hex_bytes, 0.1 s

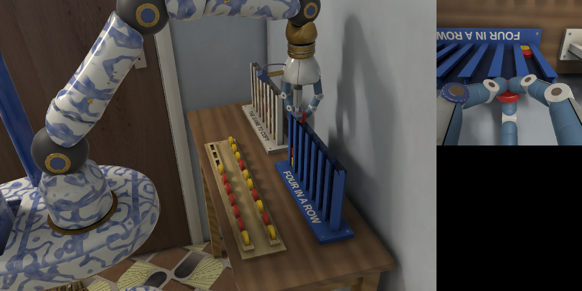R 157 461 823, 1 100 0, 31 -1 95, 7, tips 0 -10 145, 8 2 144, -13 8 146. Base. Camera 1425, -5 54 84, 100 9 0

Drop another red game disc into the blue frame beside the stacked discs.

7FE80081D800800800FFF8008008008008008007DC80E80F800800800
